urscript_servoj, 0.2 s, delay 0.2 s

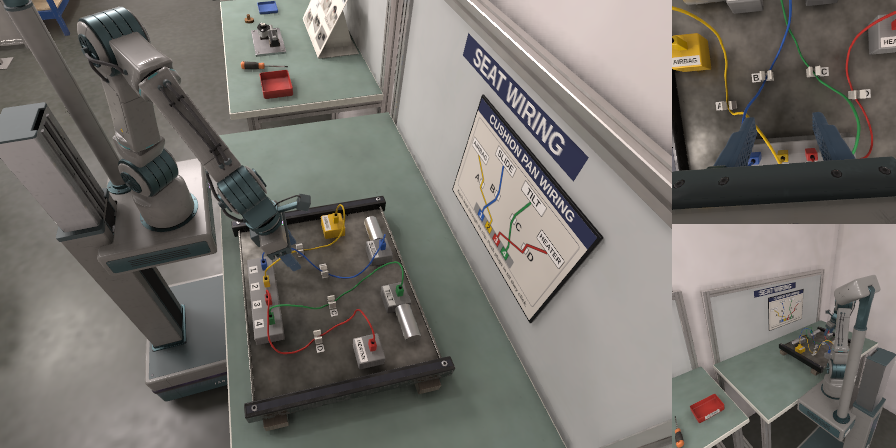R joints 47 12 -11 113 24 47 -69, 367 -357 209, 32 -2 -95, -6 -100 0, 60. Torso joints 522. Base. Camera 324 -874 918, 17 62 -77, 96 -27 0
servoj([0.8168, 0.2074, -0.1858, 1.9653, 0.4116, 0.8165, -1.2005])
rq_move(117)
set_torso([0.522])
set_base([0.000, 0.000, 0.0000])

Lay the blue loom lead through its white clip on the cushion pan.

servoj([0.9707, 0.0748, -0.2565, 2.0259, 0.5178, 0.9375, -1.4483])
set_base([0.000, 0.000, 0.0004])
